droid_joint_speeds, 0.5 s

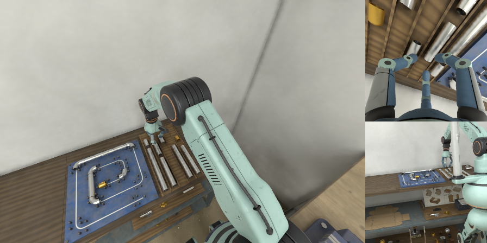R joints -7 46 76 -1 50 -83, 582 78 862, 0 1 -100, -1 100 1, 42, tips 0 -29 146, 25 15 146, -25 14 147. Torso joints 276. Base. Camera 45 173 1529, 63 -32 -71, -45 -89 0

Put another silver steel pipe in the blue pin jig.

[0.08, 0.06, -0.08, 0.00, 0.03, -0.07, 0.70, 0.000, 0.000, 0.000, 0.000, 0.000, 0.000, 0.000, 0.000, 0.000, 0.000, 0.000, 0.000, 0.000]
